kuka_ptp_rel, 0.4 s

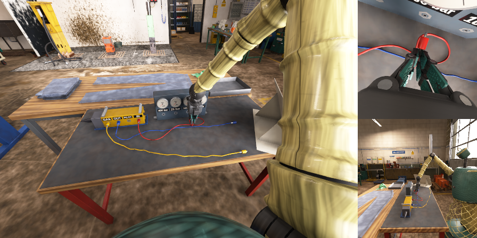R joints 142 22 4 113 -47 -26 41, 713 -334 55, 17 -2 -99, -18 -98 -1, 7. Torso joints 562. Base. Head -20 41. Camera 130 -29 616, 71 -26 -65, -34 -94 0

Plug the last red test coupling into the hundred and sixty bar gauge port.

PTP_REL {A1 -1.19, A2 -0.42, A3 1.50, A4 -2.24, A5 1.09, A6 -1.37, A7 -0.43}
GRIP(0.0)
